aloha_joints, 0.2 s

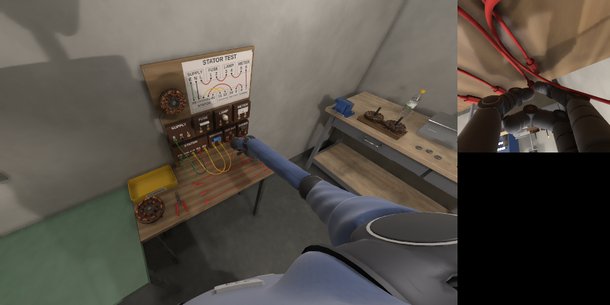R joints 33 30 -35 70 -35 -97 69, 863 -519 38, 8 -71 -70, 94 -18 29, 0, tips 0 -10 173, 15 9 173, -15 -25 120. Torso joints 933. Base. Head -20 45. Camera 134 -35 930, 66 -23 -72, -34 -94 0
[0.576, 0.521, -0.609, 1.226, -0.618, -1.689, 1.212, 0.00, 0.000, -0.010, 0.173, 0.015, 0.009, 0.173, -0.015, -0.025, 0.120, 0.933, 0.000, 0.000, 0.000, -0.342, 0.792]

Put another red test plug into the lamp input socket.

[0.541, 0.533, -0.570, 1.287, -0.639, -1.712, 1.189, 0.00, 0.000, 0.008, 0.162, 0.015, -0.010, 0.163, -0.015, -0.025, 0.120, 0.933, 0.000, 0.000, 0.000, -0.342, 0.792]
